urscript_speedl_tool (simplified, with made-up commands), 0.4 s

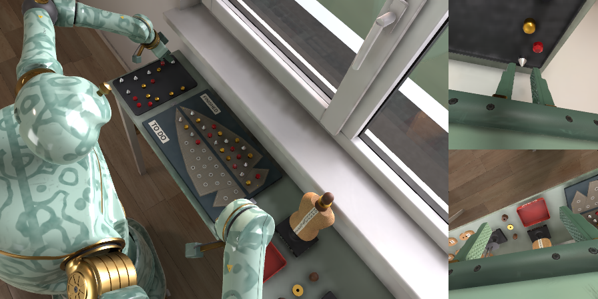R 74 753 168, 0 100 0, -44 0 90, 110. L -143 1014 981, 37 88 29, -60 -2 80, 25. Base. Camera 1847, 6 87 49, 100 -7 0

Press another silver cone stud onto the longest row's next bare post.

right: speedl(in_tool([0.000, 0.000, 0.000, 0.00, 0.00, 0.00]), a=5)
right: rq_move(0)
left: speedl(in_tool([-0.003, -0.003, 0.076, 0.00, 0.00, 0.00]), a=5)
left: rq_move(196)
set_base([0.000, 0.000, 0.000])
